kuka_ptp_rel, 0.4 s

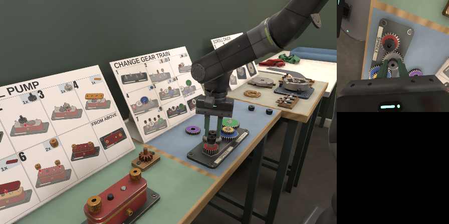R joints -7 23 98 0 58 64, 472 -18 57, 0 0 -100, 84 54 0, 25. Torso joints 377. Camera 57 524 442, 69 -59 -42, -65 -76 -1

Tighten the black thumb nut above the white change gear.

PTP_REL {A1 -0.03, A2 0.05, A3 -0.06, A4 0.07, A5 0.11, A6 44.55}
GRIP(0.3)
